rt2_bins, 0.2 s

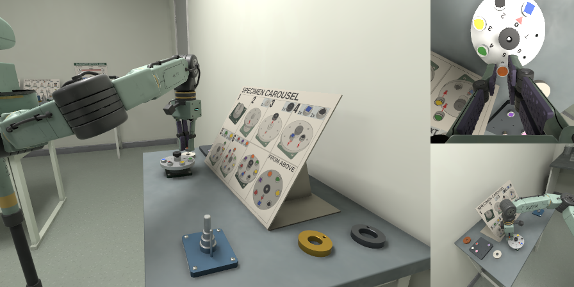R 681 25 83, 0 0 -100, -58 82 0, 16. Base. Camera 548 -728 308, 28 92 -28, 96 -29 -1

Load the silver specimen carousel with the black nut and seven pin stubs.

0 128 127 124 128 128 128 236 128 128 128
